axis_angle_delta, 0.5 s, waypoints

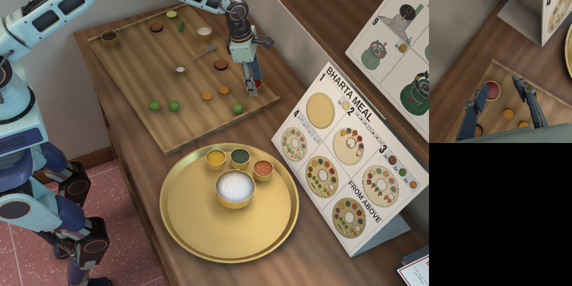R 733 -86 82, 22 -15 -96, -60 -80 -1, 65. Base. Camera 181 -1020 1151, 25 56 -79, 91 -41 -1

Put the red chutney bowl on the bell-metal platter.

position: 1.6 3.9 -0.3; rotation: -0.12 -0.17 -0.98 3.3
base: 0.0 0.0 0.0
